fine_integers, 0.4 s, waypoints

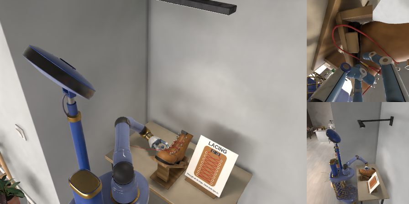R 494 39 908, -15 -97 -20, 9 -21 97, 34, tips 0 29 102, 20 11 147, -20 12 147. Base. Camera -517 -618 2174, 65 50 -57, 62 -79 2
49365,3922,90797,17722,-355,-2003,3375,0,2856,10221,1986,1123,14662,-2009,1170,14684,0,0,0

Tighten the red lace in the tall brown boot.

48643,3624,90124,17723,-355,-2003,3365,0,2798,10207,1971,1124,14667,-1934,1094,14615,0,-2,0
